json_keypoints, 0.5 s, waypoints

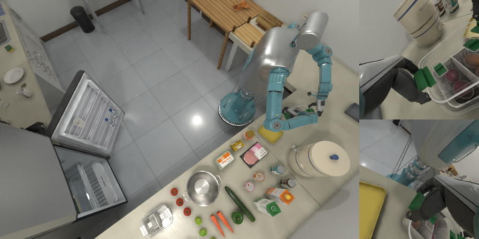R 313 -268 729, -1 0 -100, -65 76 0, 61, tips 17 9 125, 21 83 126, 6 88 126. L 494 -144 729, 1 0 -100, -61 79 0, 63, tips 13 -7 124, 19 -86 125, 4 -85 125. Base. Camera -215 -1061 1974, -20 30 -93, 90 42 -6
{"right": {"points": [314.0, -267.7, 848.6, 339.6, -299.0, 728.6, 287.1, -237.2, 728.7], "thumb": [17.2, 9.5, 124.7], "index": [21.1, 83.0, 125.6], "middle": [5.7, 88.0, 125.6]}, "left": {"points": [493.4, -143.9, 849.2, 468.5, -111.0, 729.0, 519.6, -177.0, 729.4], "thumb": [13.1, -7.0, 124.4], "index": [19.4, -86.0, 125.2], "middle": [4.3, -84.8, 125.2]}, "base": [0.0, 0.0, 0.000]}

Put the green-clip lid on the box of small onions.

{"right": {"points": [303.8, -249.5, 833.6, 328.4, -280.1, 713.7, 278.6, -219.4, 713.6], "thumb": [15.3, 10.0, 124.7], "index": [21.1, 82.5, 125.6], "middle": [4.2, 84.1, 124.7]}, "left": {"points": [481.0, -129.5, 833.4, 456.4, -97.7, 713.3, 505.0, -162.8, 713.6], "thumb": [14.6, -7.7, 124.5], "index": [20.8, -83.9, 125.3], "middle": [4.3, -84.0, 125.1]}, "base": [0.1, 0.1, 0.000]}
